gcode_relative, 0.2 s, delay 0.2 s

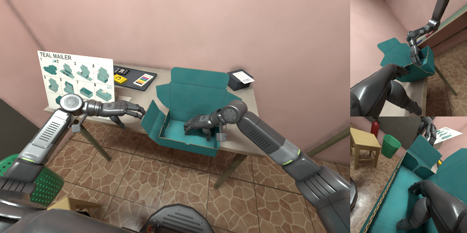R 455 13 817, 2 0 -100, 14 99 0, 89, tips 15 -5 124, 21 99 126, 4 99 125, -12 99 121, -28 99 105. L 411 293 892, 20 -44 -88, -35 81 -48, 96, tips 15 9 124, 21 -101 126, 4 -104 125, -12 -104 122, -27 -99 105. Base. Head 14 46. Camera 96 22 1356, 63 17 -76, 24 -97 -1

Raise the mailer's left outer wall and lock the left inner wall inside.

T1 G91 G1 X0.5 Y0.0 Z-0.2 A0.0 B0.0 C0.0 S73.1
T2 G91 G1 X3.8 Y-27.9 Z6.9 A1.5 B0.4 C-1.1 S53.8
T2 M100 (thumb) -0.1 -5.9 -0.1
T2 M100 (index) 0.5 3.4 -0.1
T2 M100 (middle) 0.1 1.8 -0.1
T2 M100 (ring) 0.0 2.5 -0.1
T2 M100 (little) 0.5 2.6 1.4
